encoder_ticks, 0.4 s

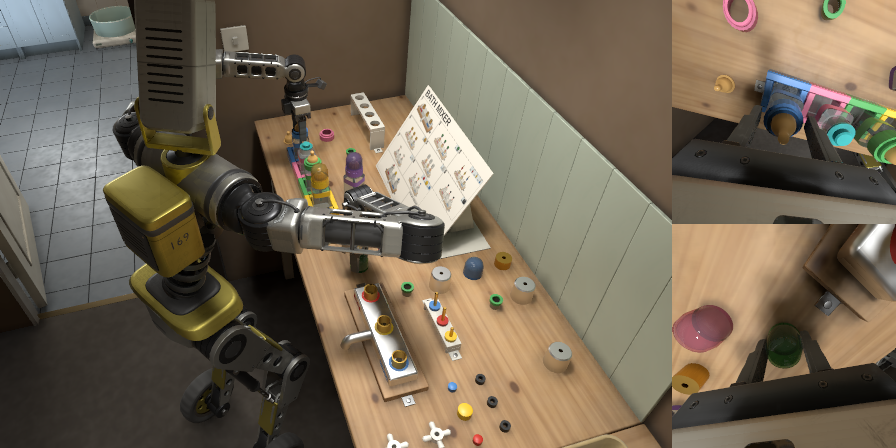R joints 97 62 -124 129 -106 67 143, 314 -239 21, 0 0 -100, -96 -29 0, 45. L joints 96 33 -103 77 98 -82 -166, 533 191 118, 0 0 -100, -47 -88 0, 60. Torso joints 408. Base. Camera -417 -860 1076, 52 50 -69, 67 -74 -3
3148,2755,643,3520,844,2812,3674,45,3146,2423,870,2919,3159,1117,164,60,408,0,0,2048

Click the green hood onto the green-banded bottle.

3200,2776,668,3547,902,2859,3658,39,3198,2426,870,2920,3194,1078,164,60,408,0,0,2048
